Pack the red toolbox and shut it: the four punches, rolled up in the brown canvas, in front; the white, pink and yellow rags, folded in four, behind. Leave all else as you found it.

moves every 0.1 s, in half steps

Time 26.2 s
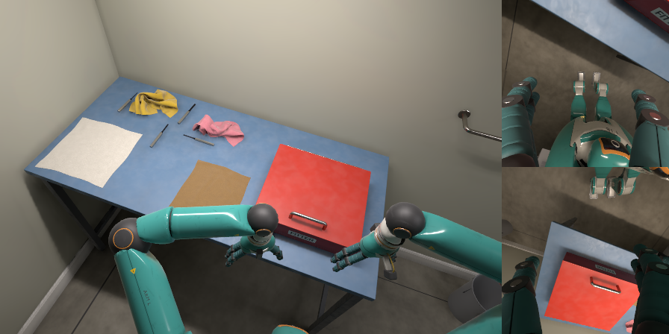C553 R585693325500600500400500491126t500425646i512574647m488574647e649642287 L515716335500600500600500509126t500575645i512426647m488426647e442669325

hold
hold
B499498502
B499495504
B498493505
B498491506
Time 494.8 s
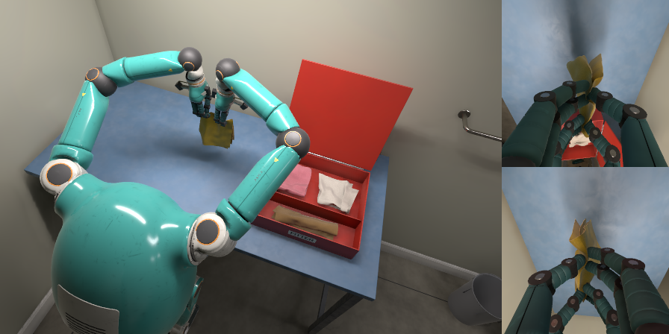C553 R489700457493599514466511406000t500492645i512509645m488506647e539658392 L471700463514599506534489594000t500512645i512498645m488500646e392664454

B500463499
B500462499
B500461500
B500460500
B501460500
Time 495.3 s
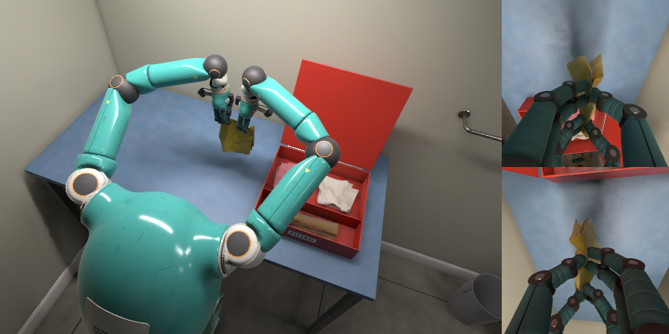C553 R509700449493599514466511407000t500492645i512509645m488506647e559658385 L491700456514599506534489593000t500512645i512498645m488500646e412664447

B501461500
B500461500
B500460500
B500461500
B500462500
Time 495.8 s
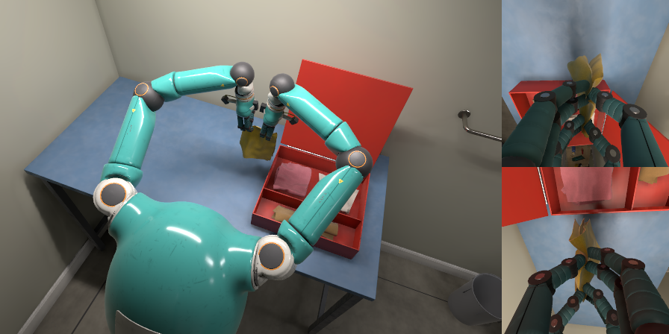C553 R529700442493599514466511407000t500492645i512509645m488506647e579657378 L512700448514599506534489593000t500512645i512498645m488500646e432664440

B500464500
B500465500
B500466500
B500467500
B501469500
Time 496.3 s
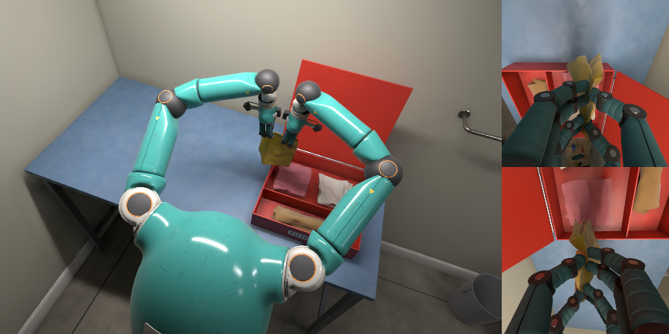C553 R547700436493599514466511407000t500492645i512509645m488506647e597658371 L529700442514599506534489593000t500512645i512498645m488500646e450664433

B501472500
B500474500
B500476500
B500478500
B500481500
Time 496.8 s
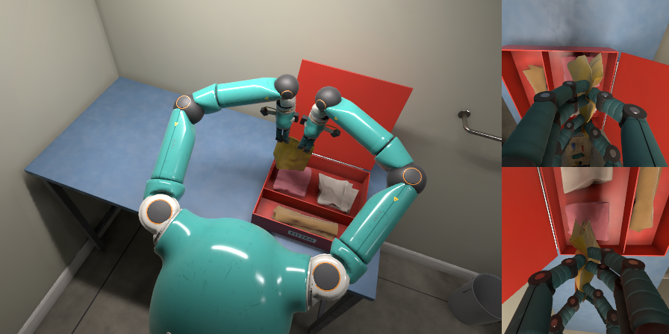C553 R560700431493599514466511407000t500492645i512509645m488506647e610658366 L543700437514599506534489593000t500512645i512498645m488500646e463664429

B500484499
B500487499
B500489500
B500492501
B500495500
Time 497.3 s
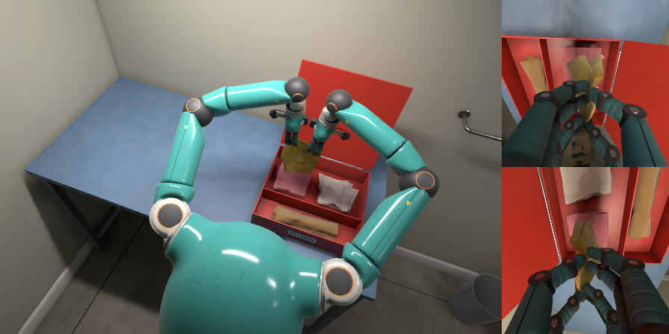C553 R567700429493599514466511407000t500492645i512509645m488506647e617658364 L549700435514599506534489593000t500512645i512498645m488500646e470664426

hold
hold
hold
hold
hold
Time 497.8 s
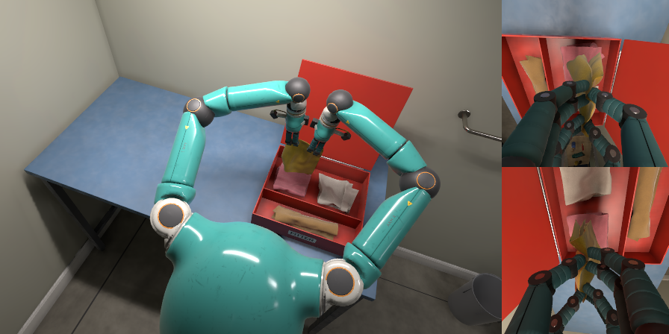C553 R567700429493599514466511407000t500492645i512509645m488506647e617658364 L549700435514599506534489593000t500512645i512498645m488500646e470664426

hold
hold
hold
hold
hold
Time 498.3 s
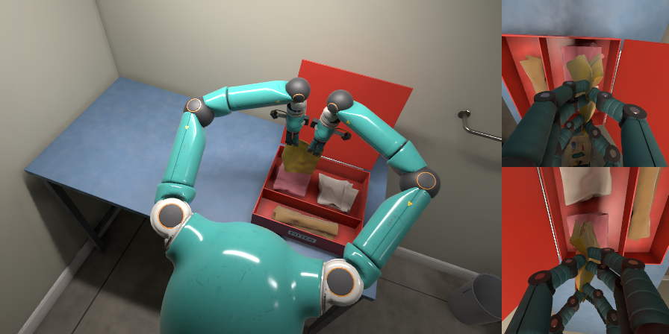C553 R567700428493599514466511407000t500492645i512509645m488506647e617658364 L549700435514599506534489593000t500512645i512498645m488500646e470664426

hold
hold
hold
hold
hold
R501506503502500501500 L501506503501500498500
